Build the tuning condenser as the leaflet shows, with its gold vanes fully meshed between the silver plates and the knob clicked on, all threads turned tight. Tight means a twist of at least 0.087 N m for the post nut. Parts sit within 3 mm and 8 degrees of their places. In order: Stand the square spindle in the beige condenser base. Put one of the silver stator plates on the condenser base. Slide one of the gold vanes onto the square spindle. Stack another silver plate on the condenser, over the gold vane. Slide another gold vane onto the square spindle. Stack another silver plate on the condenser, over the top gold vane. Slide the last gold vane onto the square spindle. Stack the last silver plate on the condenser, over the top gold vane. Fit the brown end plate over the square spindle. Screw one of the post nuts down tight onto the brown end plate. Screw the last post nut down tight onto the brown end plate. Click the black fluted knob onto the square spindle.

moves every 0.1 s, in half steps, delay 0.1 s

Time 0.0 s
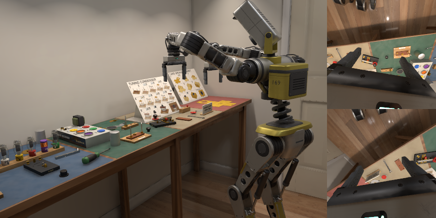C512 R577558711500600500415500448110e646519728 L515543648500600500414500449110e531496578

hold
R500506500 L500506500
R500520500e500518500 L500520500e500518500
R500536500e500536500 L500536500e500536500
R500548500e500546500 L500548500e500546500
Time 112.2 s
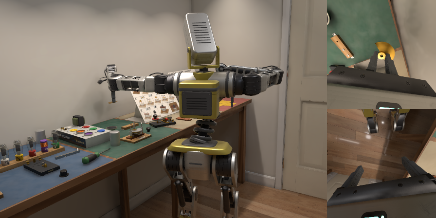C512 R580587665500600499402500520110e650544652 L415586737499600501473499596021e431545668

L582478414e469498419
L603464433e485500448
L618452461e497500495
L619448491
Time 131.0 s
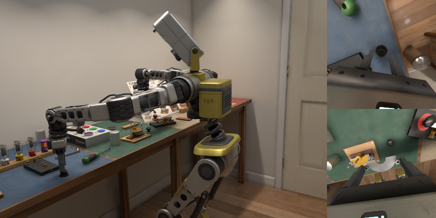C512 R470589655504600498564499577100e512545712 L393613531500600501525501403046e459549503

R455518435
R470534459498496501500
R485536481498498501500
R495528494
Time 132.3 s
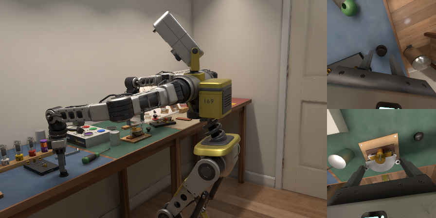C512 R459599640504600497562500579100e501548699 L393613531500600501525501403046e459549503

hold
hold
R499506503
R497510503
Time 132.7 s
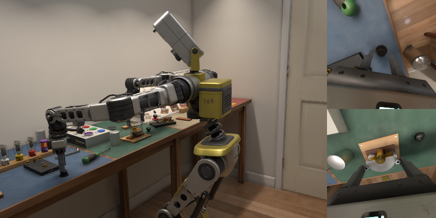C512 R459600640503600498562500579100e501549699 L393613531500600501525501403046e459549503

R496514502
R498514501500500500500
R499510503
hold
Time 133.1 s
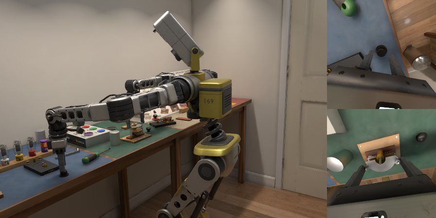C512 R459602640504600497562500579100e501550699 L393613531500600501525501403046e459549503

hold
R500512500503500503500
R500520500505500506500
R500518500
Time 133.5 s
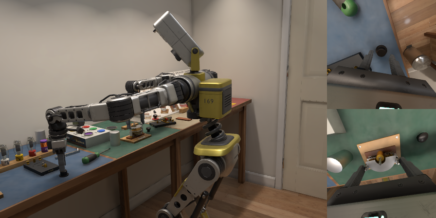C512 R459604640502600498562500579100e501551699 L393613531500600501525501403046e459549503

R502510499502500504500
hold
R500502500
R500500500
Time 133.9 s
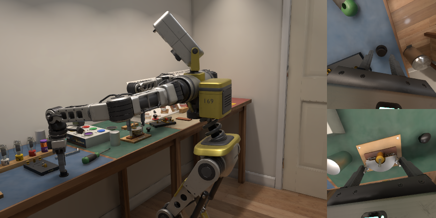C512 R459606640500600500562500579100e501551699 L393613531500600501525501403046e459549503

hold
R500500500500500500510
hold
hold
hold
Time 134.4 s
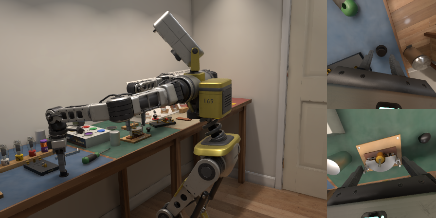C512 R459606640500600500562500579110e501551699 L393613531500600501525501403046e459549503

R500498500
R500484500
R500466500
R501442502
R506426508
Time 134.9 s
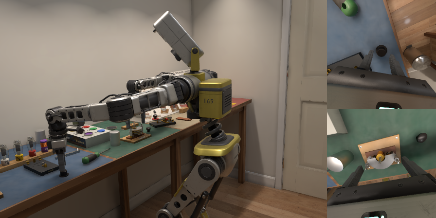C512 R459601640500600500562500579110e501550699 L393613531500600501525501403046e459549503

R521438528
R540462550500500500460
R558482574500500500460
R570494591502500499463
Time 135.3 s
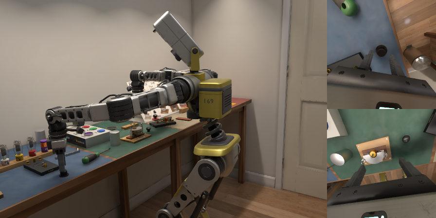C512 R465589648499600500562501579080e505544705 L393613531500600501525501403046e459549503

R576502599501498497500
R578502603
R581500604
R581500604
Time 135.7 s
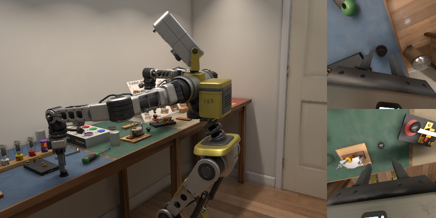C512 R481589669500600500561500579058e525545721 L393613531500600501525501403046e459549503

R580502602
R580502602
R581500604
R581500604500498500500
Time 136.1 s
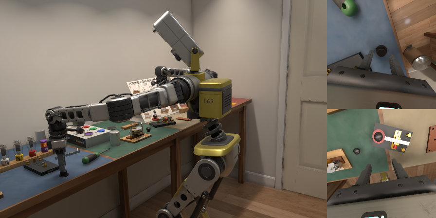C512 R499589691500600500561500579058e554546731 L393613531500600501525501403046e459549503

R580502602
R578500603
R579502605
R579510600
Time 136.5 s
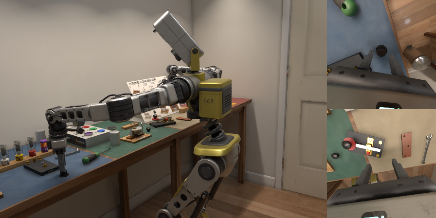C512 R516589713499600499561501580058e583546729 L393613531500600501525501403046e459549503

R571534593
R561562580501498497500
R540588554
R521598526
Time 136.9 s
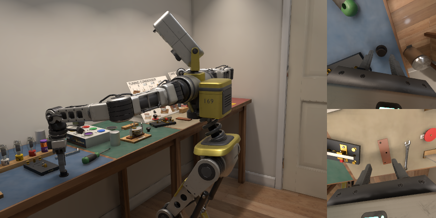C512 R530599732500600500560500580058e600545721 L393613531500600501525501403046e459549503

R506580508
R501550502
R500522500
hold
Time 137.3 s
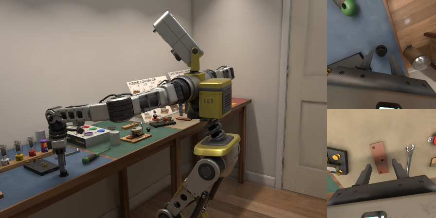C512 R532614734500600500560500580058e601545721 L393613531500600501525501403046e459549503

R499500498
hold
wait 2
R498512501
R496522500
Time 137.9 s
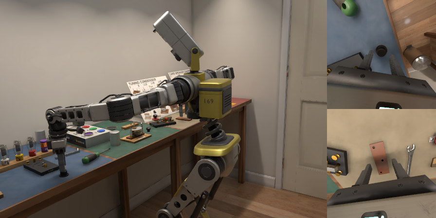C512 R531614734500600500560500580058e601545721 L393613531500600501525501403046e459549503

R496526500
R497524499501500502500
R500518500
R500510500
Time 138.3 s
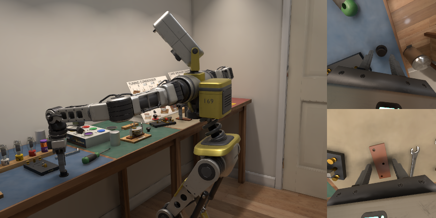C512 R531619734500600500560500580058e600546721 L393613531500600501525501403046e459549503

R500504500
hold
hold
R500500500500500500470
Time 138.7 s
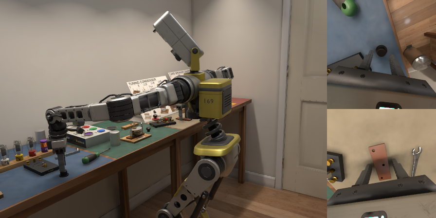C512 R531620734500600500560500580058e599546721 L393613531500600501525501403046e459549503

hold
hold
hold
R500496500
R500480500
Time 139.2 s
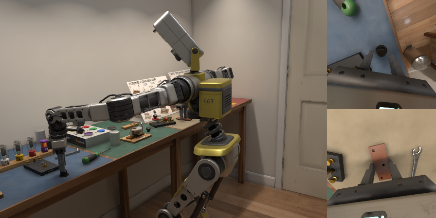C512 R531620734500600500560500580038e599546721 L393613531500600501525501403046e459549503

R500462500
R500454500
R500456500
R500472500
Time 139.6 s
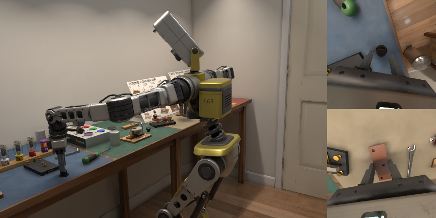C512 R531613734499600501560500580038e601545721 L393613531500600501525501403046e459549503

hold
hold
hold
R500484500
R500462500499500498500
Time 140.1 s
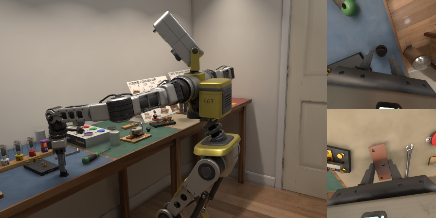C512 R531610734500600500560500580038e601545720 L393613531500600501525501403046e459549503

R495430494499496498500
R485408481498490501500
R465412457498480501500
R445432433500468500500
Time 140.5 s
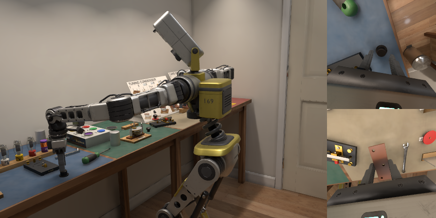C512 R529597732500600500557500582038e601545721 L393613531500600501525501403046e459549503

R431462417500460500500
R425486409498456501500
R422498408498456501500
R422500408499456503500e395508526
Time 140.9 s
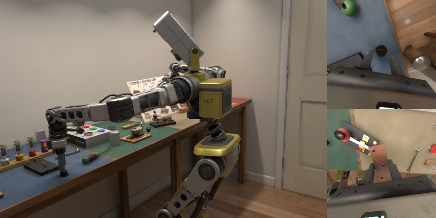C512 R516587715500600500533500594038e586547728 L393613531500600501525501403046e459549503

R424500407497454503500e389504516
R424500407496454502500e383508508
R424500407498456501500e372506495
R424500407499456503500e373504483
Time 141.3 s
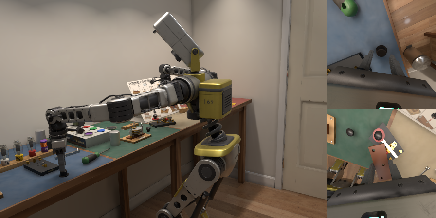C512 R499587695499600498499502600038e561549731 L393613531500600501525501403046e459549503

R424500407499456503500e381502476
R424500407496454502500
R425500405496454502500e389482454
R426500406498456501500e397476448
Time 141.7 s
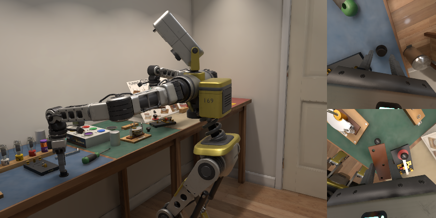C512 R483587675499600497466503594038e534549726 L393613531500600501525501403046e459548503

R424498407499456503500e399484439
R425500409496456502500e406494431
R429500414496458502500
R439502425498462501500
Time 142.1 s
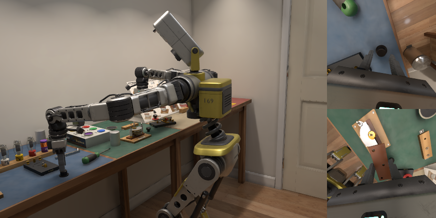C512 R467587655500600495437504578038e512546712 L393613531500600501525501403046e459549503

R454516444499472503500
R471530465499484503500
R486532484498492501500
R496526495
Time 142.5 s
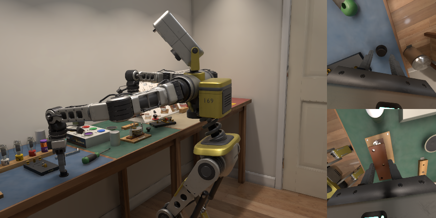C512 R457590642501600495422504563038e502547701 L393613531500600501525501403046e459549503

R500516500
hold
hold
hold
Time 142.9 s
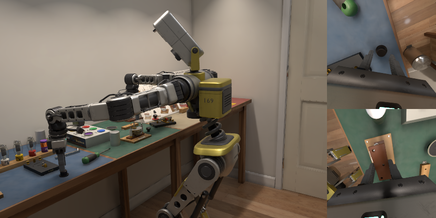C512 R457594642501600494421504562038e502549700 L393613531500600501525501403046e459549503

R502504499
R503508497502500499500
R501510497
R499510498
R500510500
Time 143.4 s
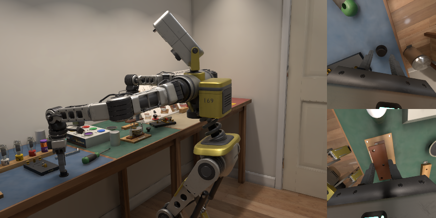C512 R457595641501600495421504562038e501549700 L393613531500600501525501403046e459549503

R500510500
R500506500
hold
hold
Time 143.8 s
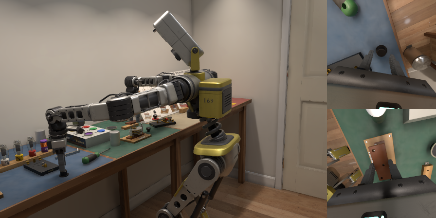C512 R457597641501600495421504562038e501550700 L393613531500600501525501403046e459549503

R500504500
R500510500
R500514500
R500512500
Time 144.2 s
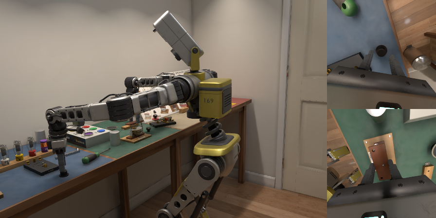C512 R457599641501600495421504562038e501551700 L393613531500600501525501403046e459549503

R500508500
hold
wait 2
R501502502
R500506504
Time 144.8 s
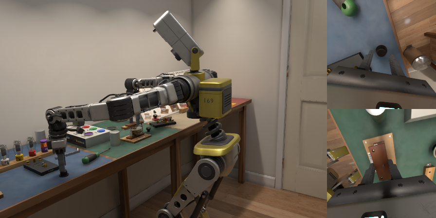C512 R457600641501600495421504562038e502552700 L393613531500600501525501403046e459549503

R500510504
R500512504
R499514503504500500500
R500512500507500501500
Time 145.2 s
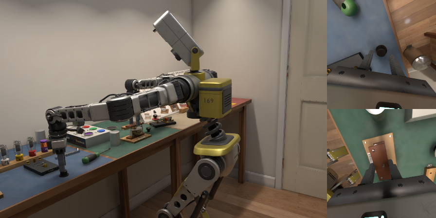C512 R457602641501600494421504561038e502553700 L393613531500600501525501403046e459549503

R500508500510500502500
R500506500507500501500
hold
hold
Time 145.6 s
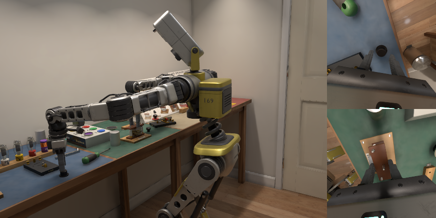C512 R457604641500600500421500562038e501553699 L393613531500600501525501403046e459549503

R500502500502500499514
hold
hold
hold
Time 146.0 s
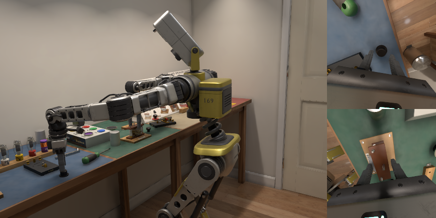C512 R457604641500600500421500562052e501553698 L393613531500600501525501403046e459549503

R500496500
R500484500
R500466500
R499444503498498501500
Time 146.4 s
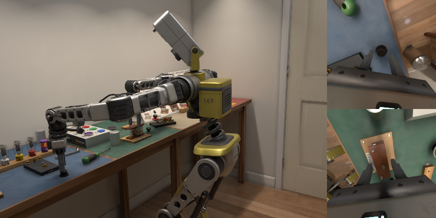C512 R457602641500600501421500562052e501552698 L393613531500600501525501403046e459549503

R498432510500492500500
R495448531500476500500
R490472555500460500472
R484488576500446500500
